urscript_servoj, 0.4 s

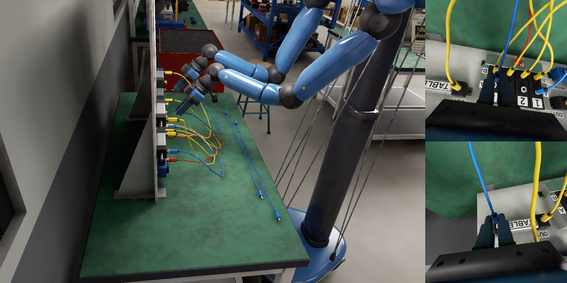R joints 11 12 99 7 -72 -11, 635 -300 176, 64 0 -77, 1 100 0, 13. L joints -38 28 71 -25 -68 40, 636 -104 157, 64 0 -77, 0 100 1, 13. Torso joints 804. Base. Camera 729 1107 783, -17 -83 -54, -99 15 7
servoj([0.1996, 0.2055, 1.7274, 0.1296, -1.2500, -0.1900]) # right
rq_move(219) # right
servoj([-0.6598, 0.4905, 1.2376, -0.4422, -1.1823, 0.7062]) # left
rq_move(219) # left
set_torso([0.804])
set_base([0.000, 0.000, 0.0000])

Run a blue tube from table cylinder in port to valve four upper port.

servoj([0.1966, 0.2236, 1.7055, 0.1276, -1.2463, -0.1874]) # right
rq_move(254) # right
servoj([-0.6494, 0.5040, 1.2197, -0.4300, -1.1732, 0.7007]) # left
rq_move(254) # left
